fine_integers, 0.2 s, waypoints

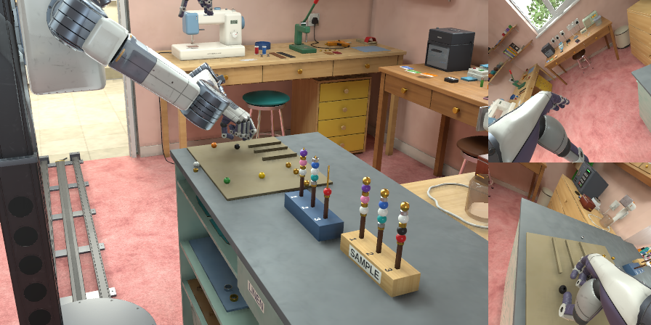R 521 23 34, 0 0 -100, 77 -64 0, 15, tips 17 26 107, 17 68 108, 7 44 74, -10 41 66, -21 39 60. L 500 375 385, 0 0 -100, -96 -29 0, 96, tips 15 12 123, 21 -106 124, 4 -106 125, -13 -107 122, -28 -104 102. Base. Camera -22 -1452 591, 33 87 -37, 93 -36 0
52075,2280,3396,28418,13367,17,1546,1669,2556,10655,1706,6834,10769,665,4369,7369,-961,4051,6568,-2149,3866,5953,50018,37499,38484,25196,-18737,-12,9600,1503,1197,12309,2110,-10566,12424,399,-10619,12530,-1255,-10691,12154,-2815,-10436,10223,0,0,0

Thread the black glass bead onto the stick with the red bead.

52071,2317,2613,28452,13384,90,1595,1720,2469,10672,1700,6870,10778,667,4345,7313,-962,4029,6481,-2120,3872,5901,50012,37476,38486,25167,-18785,18,9600,1502,1196,12309,2111,-10564,12424,399,-10617,12531,-1256,-10692,12153,-2815,-10435,10223,29,15,-5
